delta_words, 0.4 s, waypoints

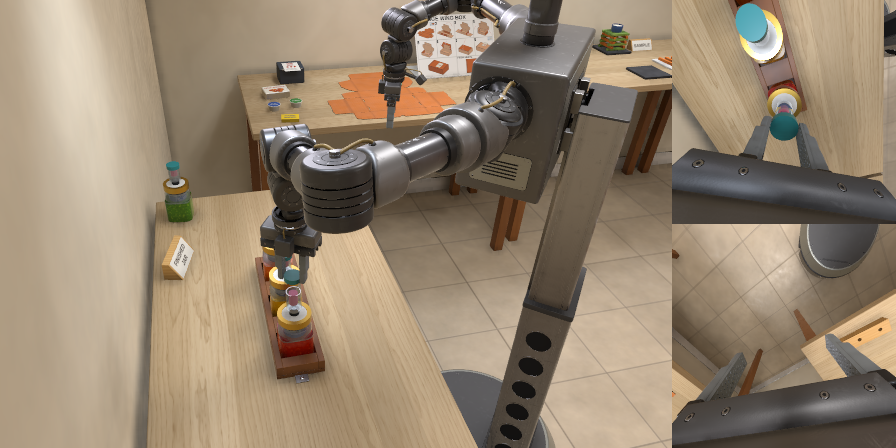R 184 741 1676, 0 100 0, -14 0 -99, 110. L -78 743 896, 0 100 0, 95 0 -31, 36. Base. Camera 1832, 1 57 82, 100 -1 0

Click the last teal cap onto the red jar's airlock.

R right 0 L left 1 down 15 near 4 tipaway 5 tipright 2 close 10 B500500500
